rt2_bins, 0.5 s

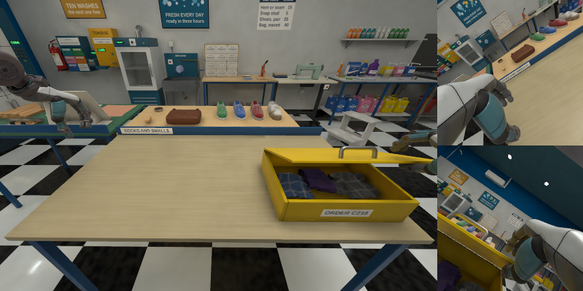R 649 -553 235, 71 -1 -71, 71 1 71, 31, tips 22 32 154, 34 83 155, 9 84 155. L 801 521 255, 0 -1 -100, -100 1 0, 60, tips 21 -18 153, 34 -98 154, 9 -98 154. Base. Head 0 32. Camera 246 0 519, 85 0 -52, 0 -100 0

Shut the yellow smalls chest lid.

0 112 128 84 128 118 127 192 128 128 128 128 128 128 128 128 128 128 128 128 128 128 128 126 128 128 128 128 128 128 128 128 128 128 128 128 128 128
